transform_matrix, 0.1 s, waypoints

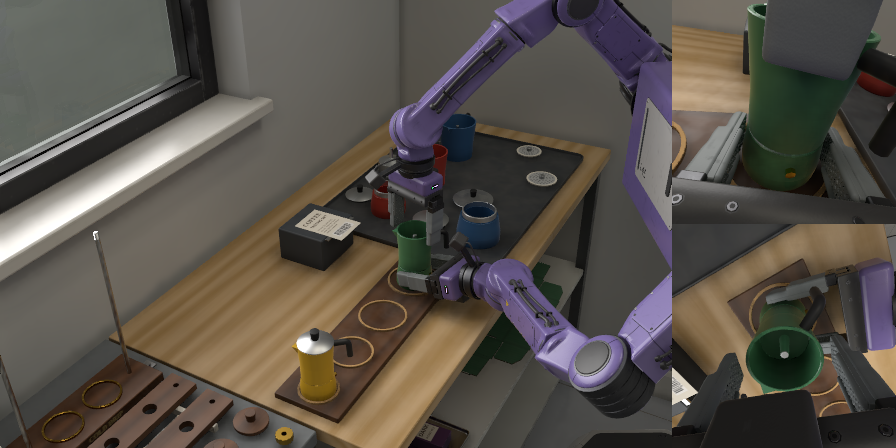R 521 -105 135, 0 0 -100, -68 74 0, 85. L 517 -102 41, 74 -62 -26, -65 -76 0, 68. Camera 592 1180 940, 5 -85 -52, -100 -3 -5
right matrix: -0.736 -0.677 0.002 0.521 -0.677 0.736 0.003 -0.105 -0.003 0.001 -1.000 0.135; gripper: 0.085
left matrix: 0.194 -0.646 0.739 0.517 -0.168 -0.764 -0.623 -0.102 0.967 -0.003 -0.257 0.041; gripper: 0.068

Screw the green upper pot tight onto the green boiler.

right matrix: -0.336 -0.942 0.002 0.521 -0.942 0.336 0.004 -0.105 -0.004 0.000 -1.000 0.152
left matrix: 0.195 -0.644 0.740 0.517 -0.164 -0.765 -0.622 -0.101 0.967 0.000 -0.255 0.041; gripper: 0.058
